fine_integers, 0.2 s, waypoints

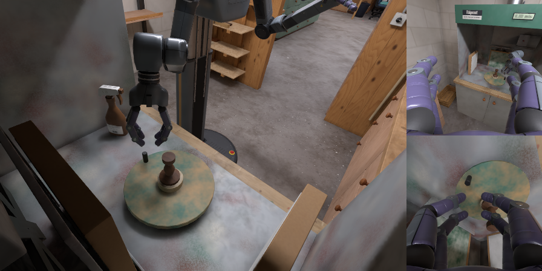R 298 -659 162, 16 -23 -96, 62 78 -8, 30, tips 22 -25 175, 22 24 175, -22 25 175, -22 -24 175. L 487 40 525, 34 -94 -7, -94 -34 5, 151, tips 22 88 176, 22 -88 176, -22 -88 176, -22 88 176. Camera 730 -941 641, -45 58 -68, 75 66 7
29766,-65879,16197,9355,27468,-2442,3012,2222,-2540,17509,2211,2392,17505,-2211,2459,17491,-2211,-2383,17505,48686,4032,52495,15367,-10194,13798,15130,2211,8762,17588,2211,-8770,17584,-2211,-8770,17584,-2211,8770,17584

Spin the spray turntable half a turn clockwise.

26015,-65603,13485,9455,27624,-2945,3304,2222,-2627,17584,2211,2652,17554,-2211,2611,17540,-2211,-2642,17553,48694,4036,52487,15373,-10189,13807,15130,2211,8762,17588,2211,-8769,17584,-2211,-8770,17584,-2211,8771,17584
